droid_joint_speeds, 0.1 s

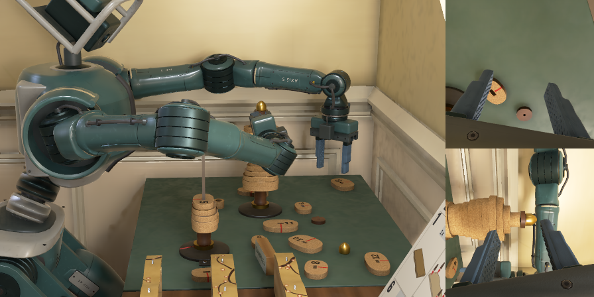R joints 107 44 -122 103 33 48 -46, 438 -15 243, -10 99 4, -23 -6 97, 49. L joints 98 5 -112 31 -68 87 72, 639 130 106, 0 0 -100, 74 -67 0, 61. Torso joints 271. Base. Camera 300 -1601 644, 4 96 -27, 100 -4 0

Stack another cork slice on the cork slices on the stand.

[-0.31, -0.14, 0.42, 0.03, 0.99, -1.17, -0.01, 0.56, 0.01, 0.02, 0.00, 0.04, 0.00, -0.01, 0.02, 0.44, 0.003, 0.000, 0.000, 0.00]
